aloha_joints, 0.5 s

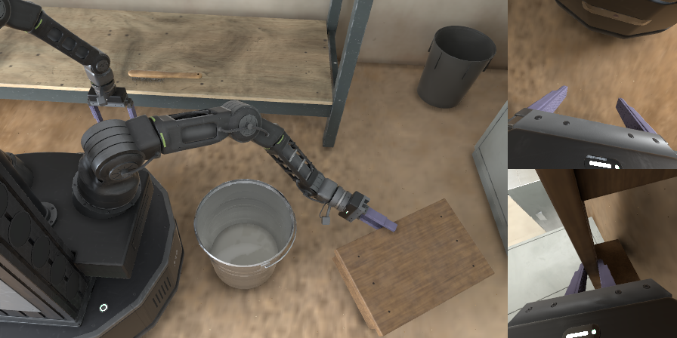R joints 54 78 -39 59 78 -45 -98, 124 -906 189, -42 -89 -20, 21 12 -97, 25. L joints -34 56 -13 103 -14 32 38, 461 -9 212, 0 0 -100, 0 100 0, 110. Torso joints 10. Camera -468 -527 1219, 60 3 -80, 6 -100 2
[-0.586, 0.977, -0.227, 1.790, -0.243, 0.553, 0.663, 1.00, 0.934, 1.368, -0.675, 1.034, 1.354, -0.787, -1.718, 0.23, 0.010]

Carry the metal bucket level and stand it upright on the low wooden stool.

[-0.586, 0.978, -0.226, 1.791, -0.243, 0.552, 0.663, 1.00, 0.780, 1.323, -0.626, 1.167, 1.403, -0.901, -1.732, 0.14, 0.010]
